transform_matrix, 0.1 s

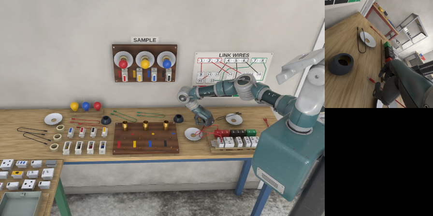R 549 -165 871, -16 5 -99, -79 -60 10, 6, tips 18 32 106, 18 62 108, 7 43 74, -10 40 66, -22 39 59. Base. Camera -174 769 1916, 59 -51 -63, -63 -77 3
matrix: 0.590 -0.791 -0.160 0.549 -0.796 -0.603 0.046 -0.165 -0.133 0.100 -0.986 0.871; gripper: 0.006; thumb: 0.018 0.032 0.106; index: 0.018 0.062 0.108; middle: 0.007 0.043 0.074; ring: -0.010 0.040 0.066; little: -0.022 0.039 0.059
base: 0.000 0.000 0.000

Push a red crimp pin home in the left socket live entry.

matrix: 0.560 -0.823 -0.095 0.554 -0.828 -0.560 -0.036 -0.169 -0.023 0.099 -0.995 0.854; gripper: 0.007; thumb: 0.018 0.031 0.106; index: 0.018 0.063 0.108; little: -0.021 0.039 0.060
